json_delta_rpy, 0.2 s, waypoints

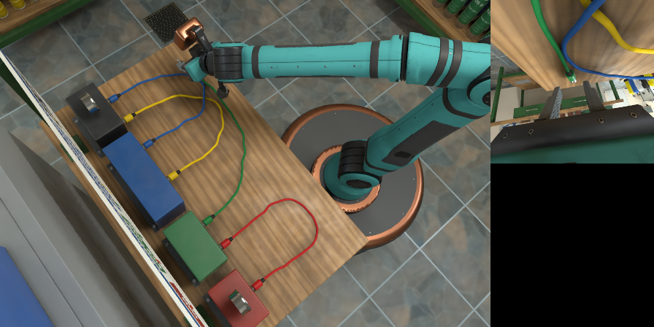R 291 -552 43, 0 -69 -72, 100 -1 1, 41. Camera 694 -75 990, -29 -16 -94, -67 74 8

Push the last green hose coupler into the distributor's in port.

{"arm": {"position": {"x": 0.4, "y": -0.1, "z": -1.4}, "rotation": {"roll": 0.0, "pitch": -0.2, "yaw": -0.5}}}
